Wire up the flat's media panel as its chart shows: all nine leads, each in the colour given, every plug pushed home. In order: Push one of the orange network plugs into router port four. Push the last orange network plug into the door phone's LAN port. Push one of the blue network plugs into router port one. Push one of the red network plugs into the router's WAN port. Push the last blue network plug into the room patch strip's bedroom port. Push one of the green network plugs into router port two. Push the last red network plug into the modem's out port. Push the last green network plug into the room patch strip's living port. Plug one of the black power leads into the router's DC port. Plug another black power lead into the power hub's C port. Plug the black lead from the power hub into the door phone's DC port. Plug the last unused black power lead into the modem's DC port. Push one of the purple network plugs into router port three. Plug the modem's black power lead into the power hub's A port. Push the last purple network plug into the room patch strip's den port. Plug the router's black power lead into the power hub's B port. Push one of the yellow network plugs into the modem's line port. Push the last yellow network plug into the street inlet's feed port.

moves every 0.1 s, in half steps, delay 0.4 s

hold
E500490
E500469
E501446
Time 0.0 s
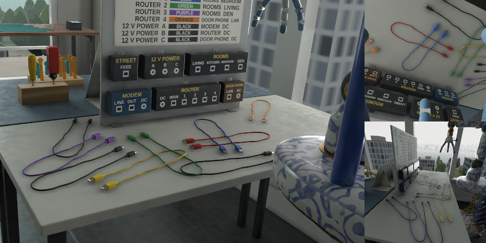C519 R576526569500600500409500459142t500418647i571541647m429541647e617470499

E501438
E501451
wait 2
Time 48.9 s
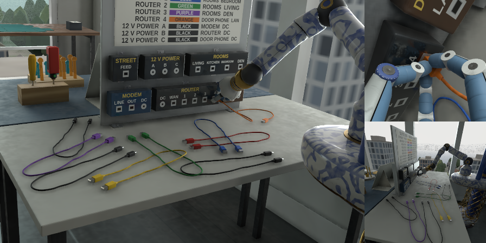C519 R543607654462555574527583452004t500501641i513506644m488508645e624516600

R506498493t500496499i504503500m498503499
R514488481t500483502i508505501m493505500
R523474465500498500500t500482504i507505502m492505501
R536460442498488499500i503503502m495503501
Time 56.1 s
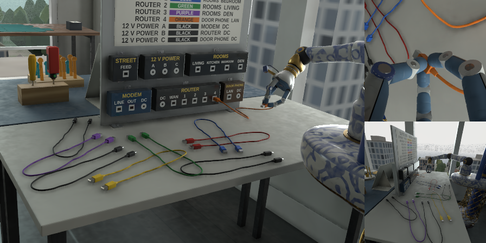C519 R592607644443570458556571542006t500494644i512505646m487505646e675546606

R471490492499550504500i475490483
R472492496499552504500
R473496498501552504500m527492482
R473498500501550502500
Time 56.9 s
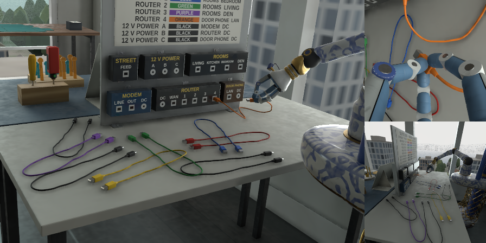C519 R579603640427568505568573496005t500495644i512505645m487504646e686525595

R480508519502552501500
R481508522504552499500e368452482
R482510526502552499500i474491483m527493483e366468480
R480508527502552499500t500508495e376484481
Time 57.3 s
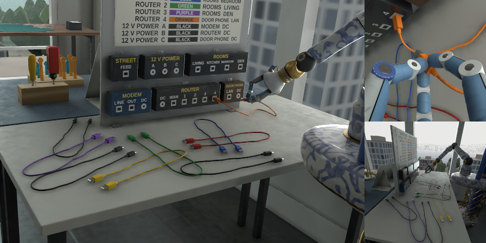C519 R573604643433567532560574471005t500495644i512505645m487504646e669508594

R480508527503546497500
R480510527503538497500m527494483
R480510525502524499500t500508496
R483508522m528494483
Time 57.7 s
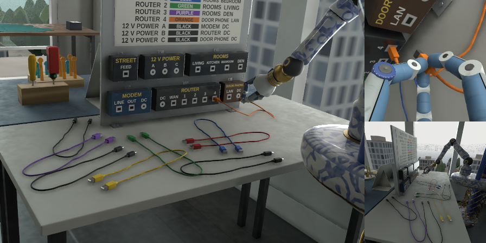C519 R570606649449566556544576451005t500495644i512505645m487504646e643498591

R490504514t500507496
hold
Ri475491483m528494482
R500498500500502500500
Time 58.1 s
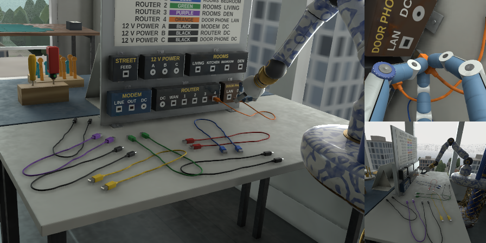C519 R566608656466564569529576443005t500495644i512505645m487505646e626500590

hold
R500500500i474491483
Rt500506497
hold
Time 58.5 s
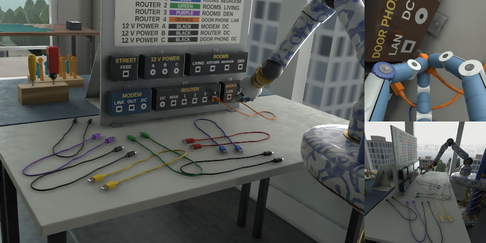C519 R564608657467564569529577443005t500495644i512505645m487505646e624501590

R497498503502496499500
R494498513506490500500
R494498515506490502500m529494482
R492498512504494501500
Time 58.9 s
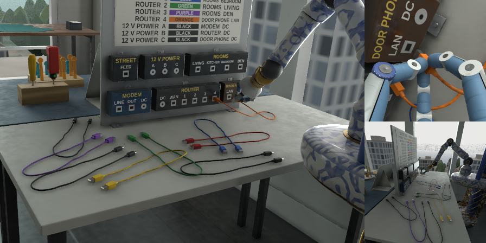C519 R564608657468564569529576442005t500495644i512505645m487505646e624501590

R493500510
R495500509t499506497m529494481
R495500509t499505497i474492483
R493500510
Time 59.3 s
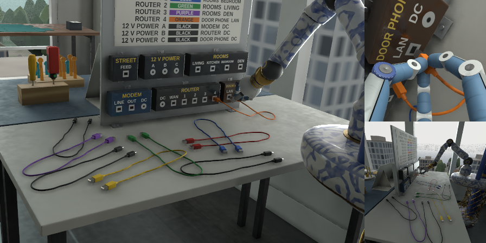C519 R563608660464562570532578447005t500495644i512505645m487505646e625502592

R495500509
R496500507m529494481
Rt499504498
hold
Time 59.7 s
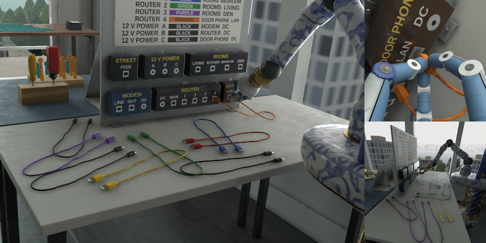C519 R562608662463562570532579447005t500495644i512506645m487505646e625503592

hold
R496500505t499508496i468488475m535490473
R495500509i467487474m536490472
R492500512i467488475m534491475
R492502514i468489477
R491502516t499507496
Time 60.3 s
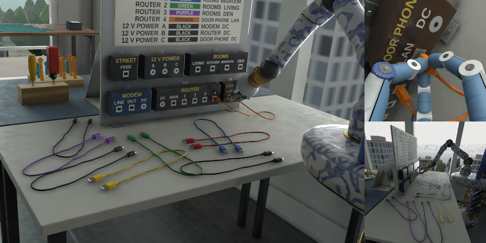C519 R561608662463562570532579447005t500495644i512506645m487505646e624504593

R488502519i468488476m534490474
R491502518t499506497
R492502514t500515489i473484479m528485479
hold
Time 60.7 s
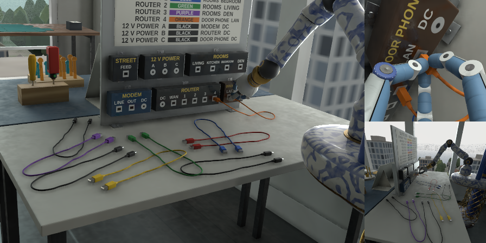C519 R561608663463562569532578447004t500497643i512506645m487506645e624504593

hold
hold
R499502504t500509494i481490488m519489488
R505502497t500502499i495498498m505497498
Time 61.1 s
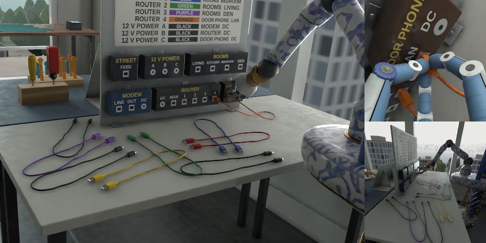C519 R560607664463562569532578447004t500497643i512507645m487507645e623505593

R505502497t500499500i500501500m500501500
R503502497t500499500i501502500m500501500
R504502495t500499500i501502500m499502500
R507498490t500499499i501502499
R515486477t500489501i506505500m495505500
